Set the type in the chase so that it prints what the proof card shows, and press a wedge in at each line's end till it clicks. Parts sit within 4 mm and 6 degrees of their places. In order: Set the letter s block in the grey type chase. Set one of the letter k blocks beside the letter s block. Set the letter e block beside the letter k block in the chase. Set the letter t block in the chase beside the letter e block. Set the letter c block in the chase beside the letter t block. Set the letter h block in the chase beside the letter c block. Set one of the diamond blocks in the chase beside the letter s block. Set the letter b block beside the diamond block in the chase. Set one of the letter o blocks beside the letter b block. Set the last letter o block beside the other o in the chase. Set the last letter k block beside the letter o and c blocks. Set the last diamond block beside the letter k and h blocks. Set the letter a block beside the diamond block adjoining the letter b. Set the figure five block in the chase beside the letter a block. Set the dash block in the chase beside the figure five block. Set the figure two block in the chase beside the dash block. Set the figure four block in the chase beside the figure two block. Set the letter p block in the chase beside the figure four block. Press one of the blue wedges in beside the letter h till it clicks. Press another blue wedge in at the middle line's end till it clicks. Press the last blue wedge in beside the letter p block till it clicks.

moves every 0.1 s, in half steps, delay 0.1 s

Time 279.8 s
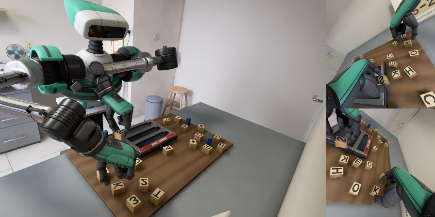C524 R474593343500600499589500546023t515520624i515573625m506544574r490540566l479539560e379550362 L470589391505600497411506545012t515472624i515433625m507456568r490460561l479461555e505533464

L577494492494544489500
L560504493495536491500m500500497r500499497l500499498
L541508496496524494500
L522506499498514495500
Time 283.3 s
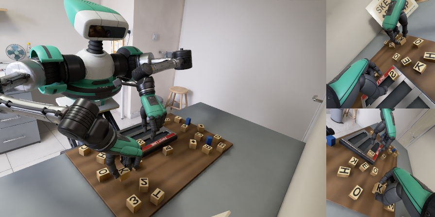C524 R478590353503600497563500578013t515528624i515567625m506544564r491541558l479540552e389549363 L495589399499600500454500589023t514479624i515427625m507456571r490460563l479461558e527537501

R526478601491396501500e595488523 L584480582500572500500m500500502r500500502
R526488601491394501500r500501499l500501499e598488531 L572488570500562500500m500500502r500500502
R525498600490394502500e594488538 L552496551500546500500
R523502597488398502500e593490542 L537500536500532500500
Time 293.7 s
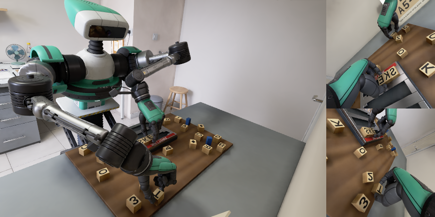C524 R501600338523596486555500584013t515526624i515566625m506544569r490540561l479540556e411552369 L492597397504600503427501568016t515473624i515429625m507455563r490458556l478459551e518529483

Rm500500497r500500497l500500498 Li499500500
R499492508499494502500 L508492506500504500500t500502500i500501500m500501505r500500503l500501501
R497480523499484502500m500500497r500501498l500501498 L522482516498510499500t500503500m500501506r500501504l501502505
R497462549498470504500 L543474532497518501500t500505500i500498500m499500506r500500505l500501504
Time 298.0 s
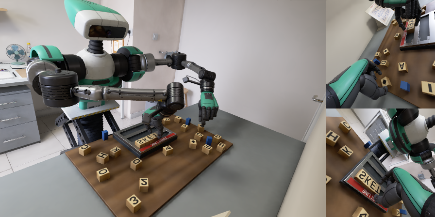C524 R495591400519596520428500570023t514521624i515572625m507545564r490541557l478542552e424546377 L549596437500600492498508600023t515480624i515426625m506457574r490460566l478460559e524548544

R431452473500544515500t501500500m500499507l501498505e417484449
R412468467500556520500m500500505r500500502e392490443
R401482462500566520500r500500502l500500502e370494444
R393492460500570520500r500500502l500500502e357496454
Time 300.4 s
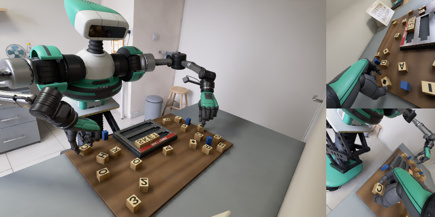C524 R438600379500600500550500587018t515524624i515570625m507544574r490540566l479539560e348551369 L549596437500600492498508600023t515480624i515426625m506457574r490460566l478460559e524548544

Rt500503500i500495500
Rt500503500
R502496501500502500500t500502500i501498500
R515484506500514500500t500508498i501492498m500500498r500500498l500500498
R534468517498530499500t501515496i502486496m500500497r500500497
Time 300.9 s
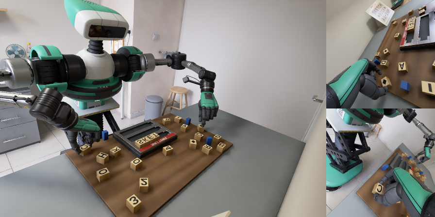C524 R439600379500600500551500586016t515525624i515568626m507544574r490540566l479539560e348551369 L549596437500600492498508600023t515480624i515426625m506457574r490460566l478460559e524548544

R560448528497552497500t501516495i502484495m500500497l501500497
R582438537496568494500t501517496i502483495m500500497r500500497e518472493
R595444543497578492500m500500497r500500497l501501497
R598458545497582492500m500500497r500500497
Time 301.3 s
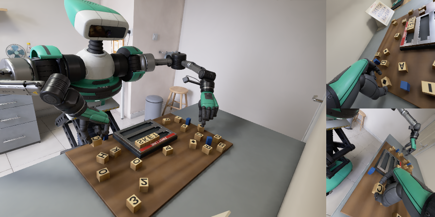C524 R452590385502600497579500561013t515527624i515567625m507544570r490540562l479539556e352547368 L549596437500600492498508600023t515480624i515426625m506457574r490460566l478460559e524548544

R597472542499584491500m500500497r500500497l500500498
R597484542500582489500m500500497r500500497l500500498
R597492544498580488500
R598496546498582488500m500500497r500501498l500501498
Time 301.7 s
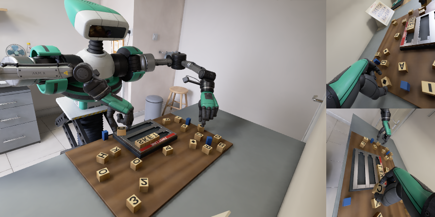C524 R471585393505600496600496509013t515527624i515567625m507544566r491540559l479540553e369539364 L549596437500600492498508600023t515480624i515426625m506457574r490460566l478460559e524548544

R602498546499586487500e655464508
R598504545499582487500e662472524 Le500496500
R589510541501574487500m500501498r499501499l500501499e655480539
R569512532500560489500e622484541
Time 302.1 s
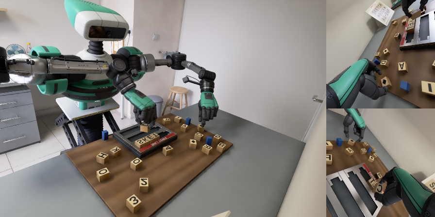C524 R491585402508599492588489454013t515527624i515567625m507544564r491541557l479541552e399532368 L549596437500600492498508600023t515480624i515426625m506457574r490460566l478460559e524547544

R547518522499544491500
R528516512498526495500r500501499
R515506504499512497500
R506502502
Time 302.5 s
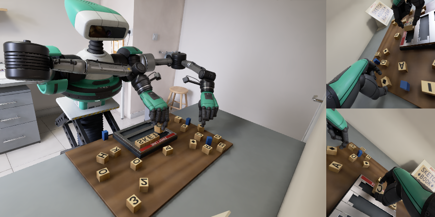C524 R501588406511599490572485432014t515527624i515567625m507545562r490542556l478541551e412532373 L549596437500600492498508600023t515480624i515426625m506457574r490460566l478460559e524547544

hold
hold
hold
R500512500497498501500
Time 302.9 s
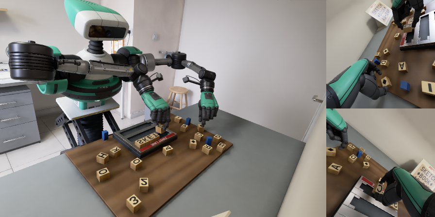C524 R501588406511599490572485432014t515527624i515567625m507545562r490542556l478541551e413532374 L549596437500600492498508600023t515480624i515426625m506457574r490460566l478460559e524547544

R500522500494498504500
R499526502
R498520499
R494514504
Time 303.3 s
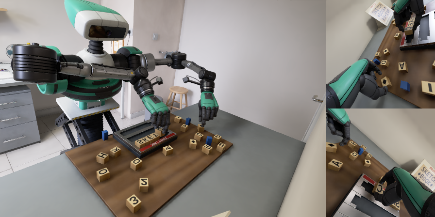C524 R501593406509599488572485433014t515527624i515567625m507545562r490542556l478541551e414534374 L549596437500600492498508600023t515480624i515426625m506457574r490460566l478460559e524547544

R491508505
R495506502505500504500
R500508496509500508500
R501510492513498514500
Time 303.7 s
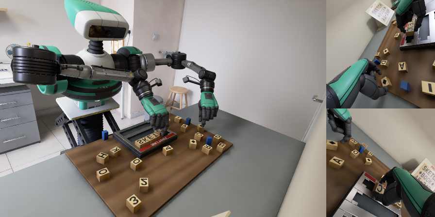C524 R500594406507599491573489432014t515528624i515567625m507545562r490542556l478541551e414535373 L549596437500600492498508600023t515480624i515426625m506457574r490460566l478460559e524547544

R502508490513498514500t501512497i502487497
R502504494509500510500t500504499i501496499
Rt499500500i500501500
R500500500t500499500i500501500
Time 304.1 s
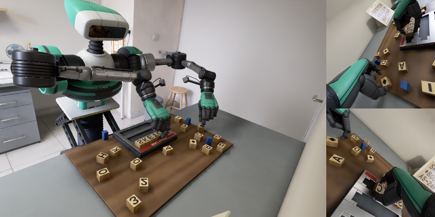C524 R500595405500600497574498432015t516527624i515568625m507545562r490542556l478541551e414536373 L549596437500600492498508600023t515480624i515426625m506457574r490460566l478460559e524547544

Rt500498500i500502500e501494503
Rt500497500i500502500
Ri500502500
Rt499497500
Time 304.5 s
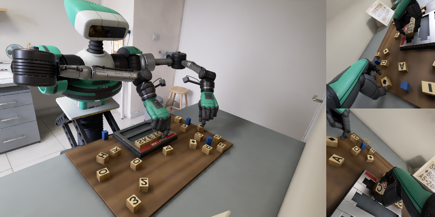C524 R500595405500600497573498432019t516525624i515571625m507545562r490542556l478541551e414535373 L549596437500600492498508600023t515480624i515426625m506457574r490460566l478460559e524547544

R500494500
R500484500
R492474494500498500500t500496500i500502500m500499503r500499502l500499502
R477468483502494501500t500497500m500498507r500499504l500499503
R456472466502488501500t500498500m499499508l501497504
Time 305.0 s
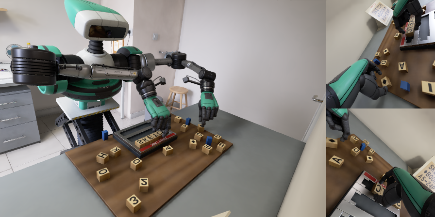C524 R499592404499600497574498433023t515521624i515573626m507544564r490542557l478541552e411534372 L549596437500600492498508600023t515480624i515426625m506457574r490460566l478460559e524547544

R434480450502482501500m499499507r500499506l501499505e407496464
R417490434503478499500m500500505
R404494424503476499500m500500502r500499505l500500503
R395502420502474501500m500501502r500500502
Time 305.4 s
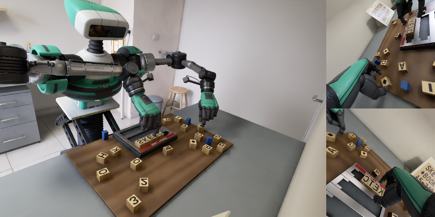C524 R486589394500600498582499443024t515520624i515574626m506543573r490540564l479539558e387536365 L549596437500600492498508600023t515480624i515426625m506457574r490460566l478460559e524547544

R393500419502472501500r500500502l500500502
R402506423502474501500
R414516432502478501500
R432526447502482501500
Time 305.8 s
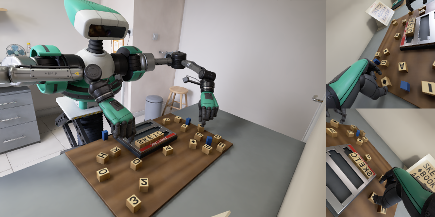C524 R465590378501600499591499459024t515520624i515574626m506544574r490540566l479539560e358545366 L549596437500600492498508600023t515480624i515426625m506457574r490460566l478460559e523547544

R451528462500486500500
R471524477500492500500
R485514489500496500500
R493508495
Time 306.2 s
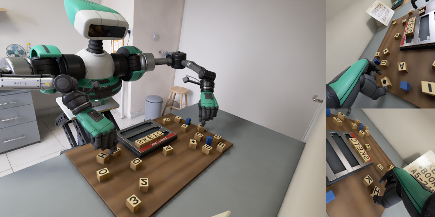C524 R456595371501600500594499467024t515520624i515574626m506544574r490540566l479539560e348549369 L549596437500600492498508600023t515480624i515426625m506457574r490460566l478460559e523547544

hold
hold
hold
R500506500
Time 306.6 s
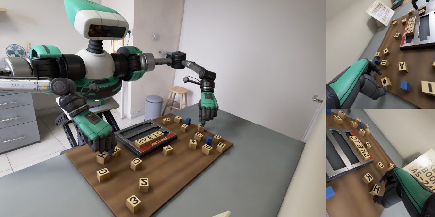C524 R455595371501600500594499467024t515520624i515574626m506544574r490540566l479539560e347549369 L549596437500600492498508600023t515480624i515426625m506457574r490460566l478460559e524547544

R499514502499502502500
R499520502
R500518500t500503500i500496500
R500514500t500505500i500494500
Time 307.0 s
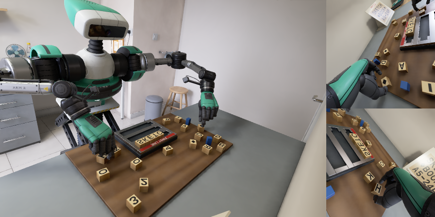C524 R455599371500600499594500466023t515521624i515573626m506544574r490540566l479539560e348550369 L549596437500600492498508600023t515480624i515426625m506457574r490460566l478460559e523547544

R500508500i500494500
R499504502t500504500i500494500
Rt500504500i500494500
R500500500t500500499i500498500
